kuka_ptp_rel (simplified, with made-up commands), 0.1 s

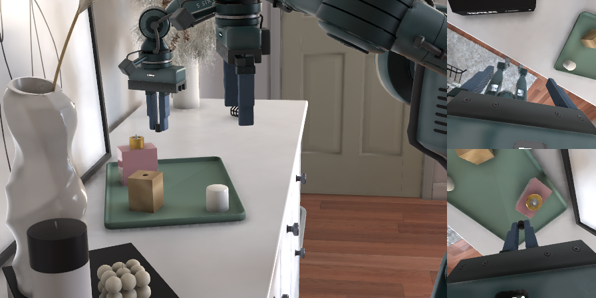R joints -46 134 15 70 -47 69 -62, 503 -488 1083, 0 -1 -100, 84 -54 1, 13. L joints 116 7 -91 83 -64 96 -103, 415 -38 1217, 0 0 -100, 0 -100 0, 110. Torso joints 474. Base. Camera 598 1008 1467, -14 -95 -28, -99 16 -2

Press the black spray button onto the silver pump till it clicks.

R: PTP_REL {A1 -2.28, A2 1.71, A3 1.43, A4 -3.95, A5 1.35, A6 1.57, A7 -1.02}
R: GRIP(0.0)
L: PTP_REL {A1 0.03, A2 -0.02, A3 0.02, A4 0.05, A5 0.01, A6 0.00, A7 0.07}
